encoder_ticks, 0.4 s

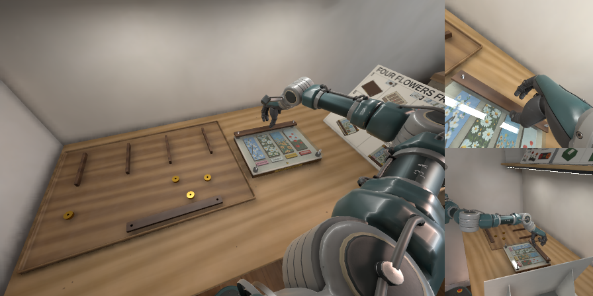R joints 96 93 -105 87 76 -46 23, 475 -589 82, 0 1 -100, 92 -38 0, 34, tips 15 22 124, 23 71 125, 7 71 125, -10 40 64, -22 40 58. Torso joints 636. Base. Head -38 46. Camera 115 -56 558, 55 -42 -72, -61 -79 0
3137,3111,856,3041,2917,1527,2310,34,15,22,124,23,71,125,7,71,125,-10,40,64,-22,40,58,636,0,0,2048,1616,2572

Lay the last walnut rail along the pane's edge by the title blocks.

3145,3131,881,3082,2994,1509,2166,38,15,20,124,23,74,125,7,74,125,-10,40,66,-21,39,59,636,0,0,2048,1617,2572
